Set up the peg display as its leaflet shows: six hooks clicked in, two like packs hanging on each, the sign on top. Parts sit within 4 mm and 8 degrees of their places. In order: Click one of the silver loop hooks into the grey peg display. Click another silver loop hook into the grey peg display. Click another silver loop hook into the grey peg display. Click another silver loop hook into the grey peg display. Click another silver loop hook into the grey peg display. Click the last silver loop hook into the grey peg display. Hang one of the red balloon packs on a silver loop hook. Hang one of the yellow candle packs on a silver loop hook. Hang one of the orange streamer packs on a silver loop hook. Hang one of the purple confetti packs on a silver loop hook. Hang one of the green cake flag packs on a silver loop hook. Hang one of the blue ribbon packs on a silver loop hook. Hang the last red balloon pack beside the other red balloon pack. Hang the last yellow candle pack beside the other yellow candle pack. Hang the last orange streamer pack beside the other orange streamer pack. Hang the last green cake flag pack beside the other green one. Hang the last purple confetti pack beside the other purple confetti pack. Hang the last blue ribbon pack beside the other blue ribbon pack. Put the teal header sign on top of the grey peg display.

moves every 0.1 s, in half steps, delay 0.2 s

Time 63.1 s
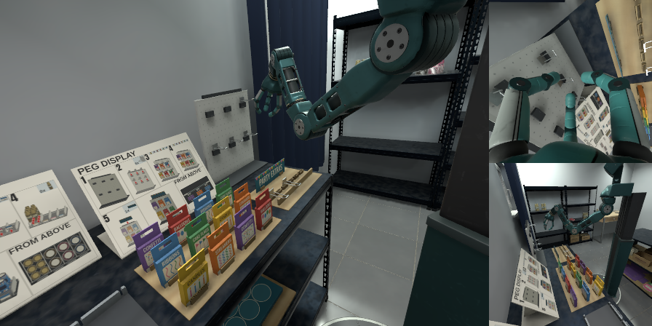C521 R519543496469592525483520404041t500471652i525514652m476514652e550545431

R523586432491500489500
R522584434491500489500
R524584434490500491500
R522584434490500491500
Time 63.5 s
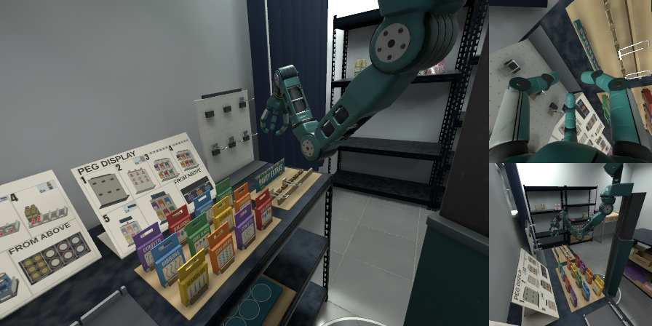C521 R524561482476595519485516403041t500471652i525514652m476514652e553559419

R522586434491500489500
R521584435493500489500
R521582437492500491500
R519578441492500491500
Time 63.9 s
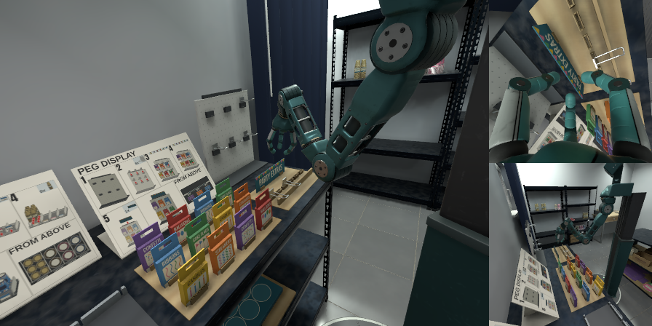C521 R529579468483598514485511402041t500471652i525514652m476514652e558570404

R517568455494500494500
R509554473497498497500
R504536489
R501516496498500499500
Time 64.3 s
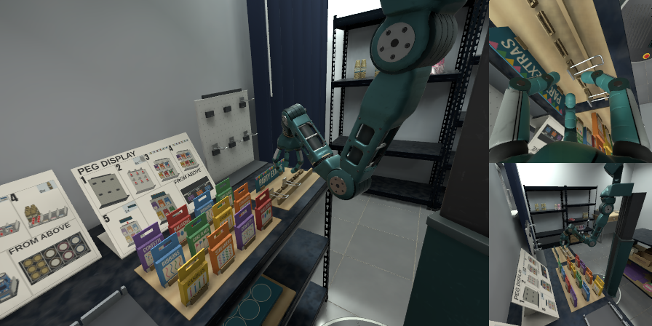C521 R533594457488599509486508401041t500471652i525514652m476514652e565577390

hold
hold
R500514500500502500500
R498528499
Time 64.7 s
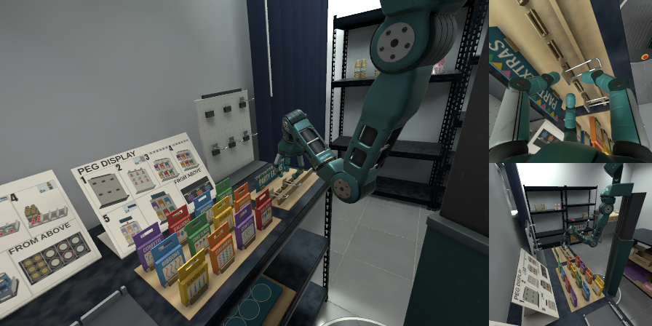C521 R533597456489599508486507401041t500471652i525514652m476514652e567578387

R499532497501502498500
R501528498t500502500i498499500m502499500
R500524500t500508500i493496500m504498500
R500522500t500510500i491495500m504498500
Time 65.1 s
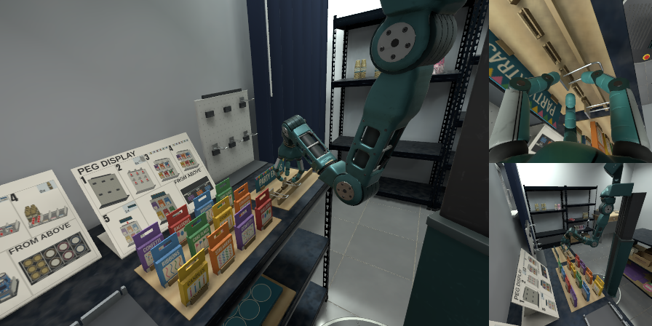C521 R533603456490599509485507401040t500472652i525514652m476514652e568579384

R500514500t500502500i496498500m504497500
Rt500498499i496498500m500500499
Rt500505498i499499499m506496497
Rt500510497i496497498m510494496
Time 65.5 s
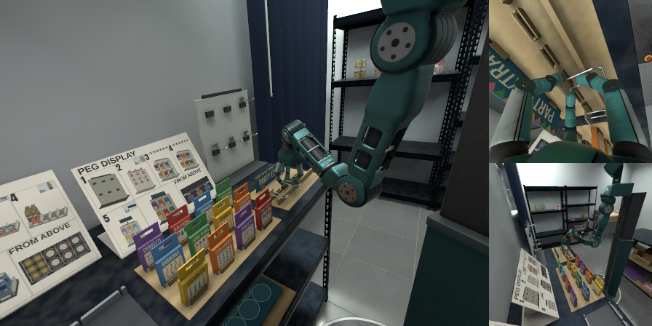C521 R533606456490599509485507401031t500476653i517510652m477513653e569579383

Rt500508498i497498498m506496498
Rt500505498i499499499m505497498
R500498500t500506498i499499499m507496497
R500482500m508495497
R499462502t500507498i498499499m508495497
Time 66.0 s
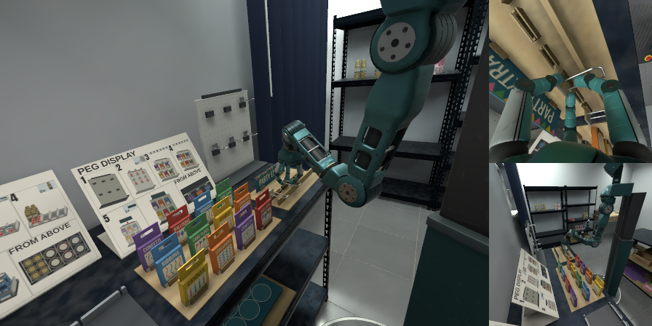C521 R533606456490599509485507401027t500477652i514508650m478513652e569579383

R494438506501500503500m508495497
R487422513m508495497
R477412526501500503500t500507497m509494497
R465410537503498505500
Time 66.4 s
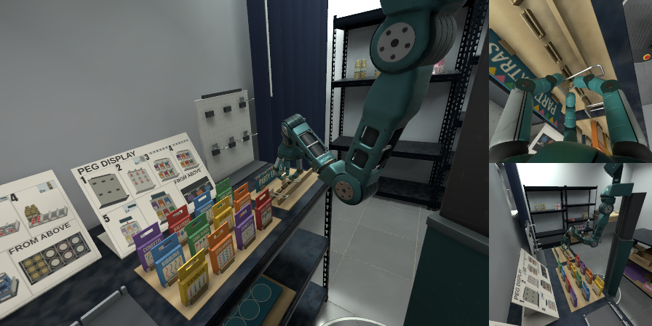C521 R533599456489599509485508401026t500477653i512507649m478513652e567578386

R459410541504498506500i499499500
R457410543504500506500m509494496
R457412543504500506500
R458412545504500506500
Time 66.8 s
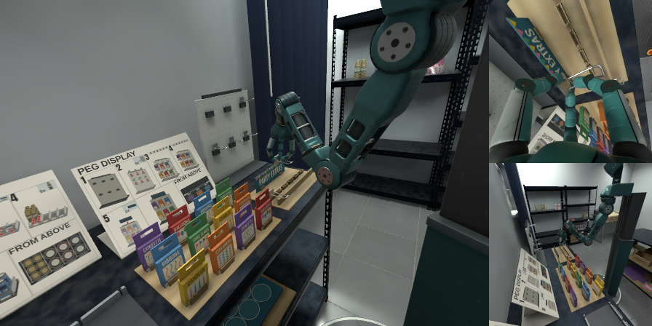C521 R526580463486598511485509401025t500477653i512507649m478513653e557572400

R458412545504500506500
R456412544504500506500
R456414544504500508500
R456412544506500508500
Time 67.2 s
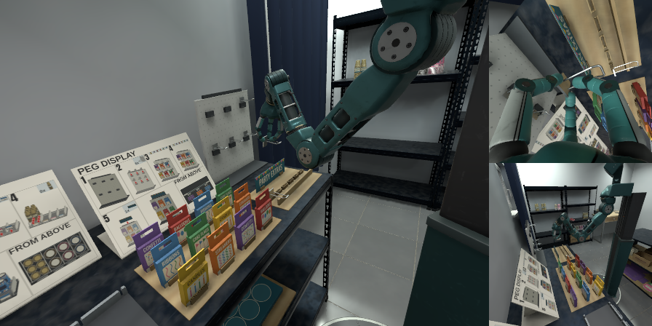C521 R517561473482597514485512402024t500477653i511506649m478513653e547560414

R457412543506500506500
R457412543506500506500
R456414544506500506500
R453416546506500506500
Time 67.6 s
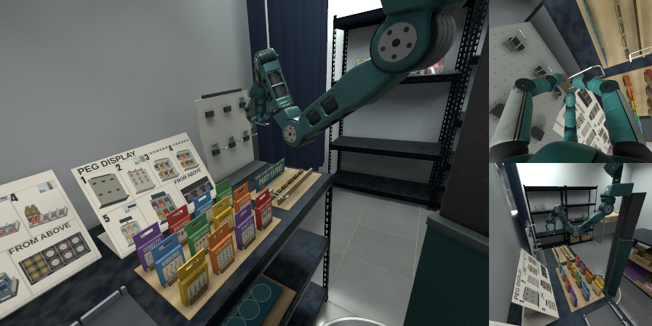C521 R507543482477596517484514402024t500477653i511506649m478513653e539545425

R451424547504500506500
R448436548504500506500
R444460549
R442482548503500503500
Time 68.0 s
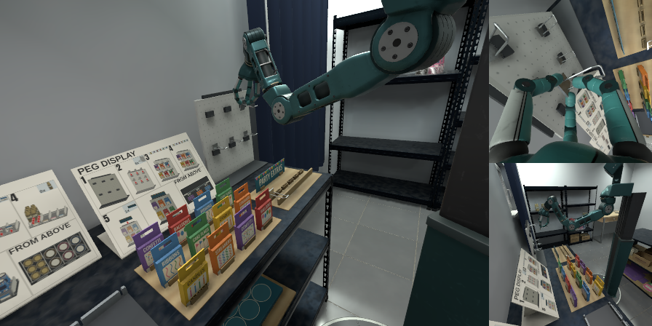C521 R497525492474594521484517403024t500477653i511506649m478513653e532528432

R449500540
R461506529
R480506517
hold
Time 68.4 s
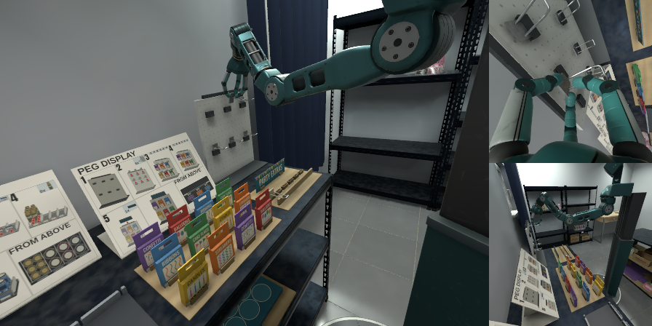C521 R486520502472594521484517403024t500477653i511506649m478513653e528514434

hold
hold
R495506503499502502500
R491514508499506502500
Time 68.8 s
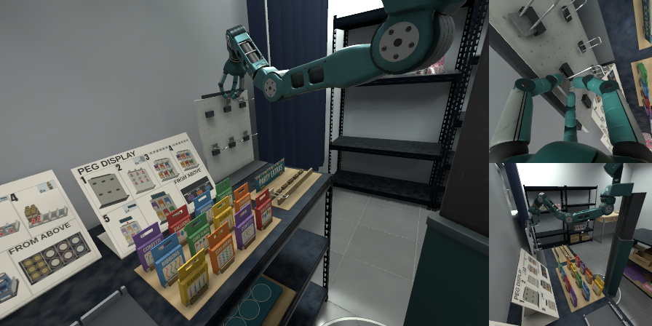C521 R483521504472593522484518403024t500477653i511506649m478513653e527513434

R492518506
R496516501
R495512503
R494508506
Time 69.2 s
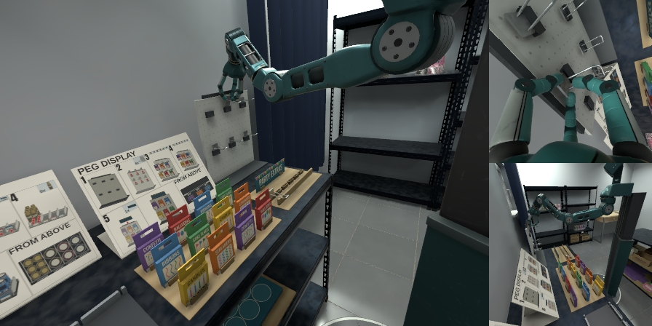C521 R482524505472593522481517403024t500477653i511506649m478513653e527513434

R491504508
R492506506
R494510504
R494514504
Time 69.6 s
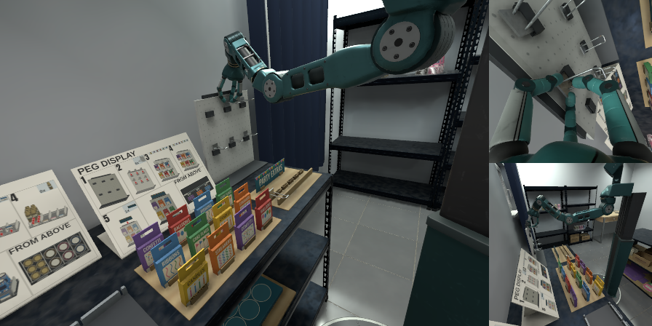C521 R481525506472593523481517403024t500477653i511506649m478513653e527513434

hold
hold
hold
R495508503t500504499m504497499
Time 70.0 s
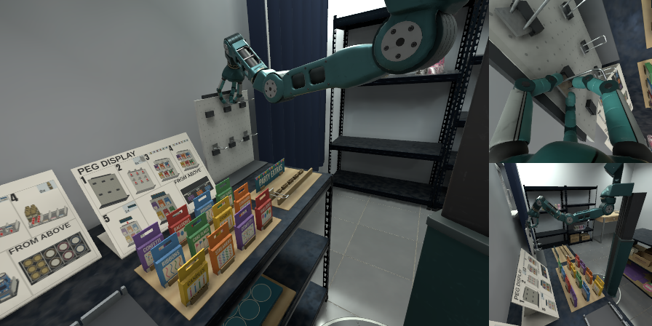C521 R480526506471593523481518403024t500477653i511506649m479512652e527513433

Rt500501500m499500500
Rt500499500i501501500
Rt500499499i502501500m498501499
Rt500498499i503502500m498501500
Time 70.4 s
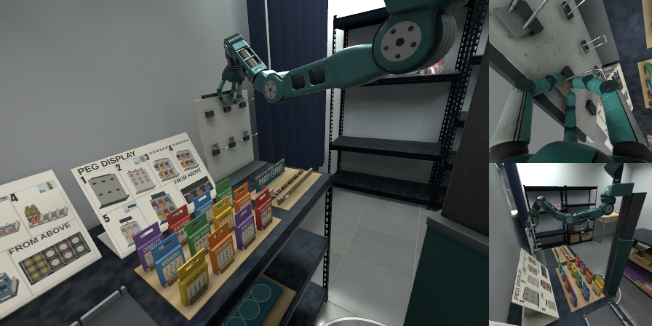C521 R480527506471593523481518403026t500475653i511506649m478513652e527514433

R497506503t500497499i503502500m496502500
Rt500496500i505503501m494504501
Rt500498500m493504501
R497504501m493504501
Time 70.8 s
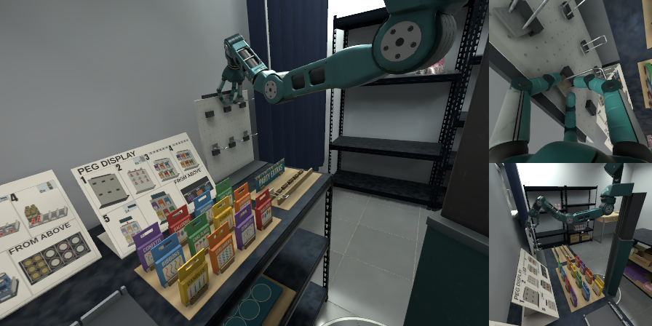C521 R480527506471593523481518403029t500473652i513508649m478512651e527514433

R496502501i501500500m493504501
R496498499m493504501
R496492499i499500500m493504502
R496484499m493504502
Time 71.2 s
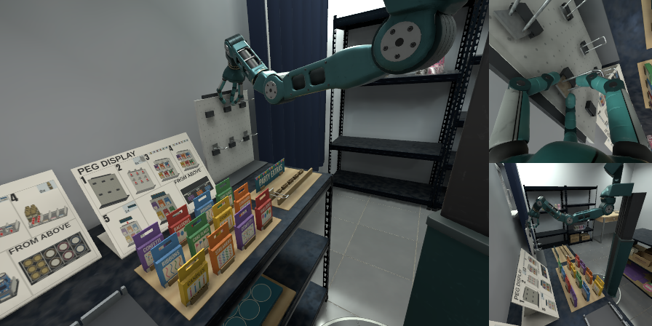C521 R481527506471593523481518403034t500471652i517510650m476514651e527514433

R496478501t500502500i503502503m498501501
R495482503503500503500t500508500i498499503m505497501
R495488503506500508500t500512500i495497502m510494500
R494492504509498511500t500512500i497498500m510494500
